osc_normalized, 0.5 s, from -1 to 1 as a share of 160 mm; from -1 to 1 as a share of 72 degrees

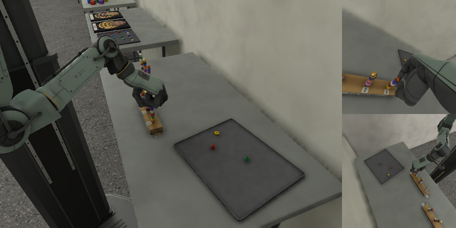R 83 344 103, 0 1 -100, 72 70 1, 0, tips 18 43 126, 25 67 131, 8 54 76, -13 51 67. Base. Camera 634 -65 594, -59 53 -61, 69 73 -3

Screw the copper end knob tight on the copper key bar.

[-0.004, -0.009, 0.025, 0.001, -0.004, -0.425, 1.00, -0.014, 0.002, -0.001, 0.000, 0.000, 0.000, 0.000, 0.000, 0.000, 0.000, 0.000, 0.000, 0.000, 0.000, 0.000]
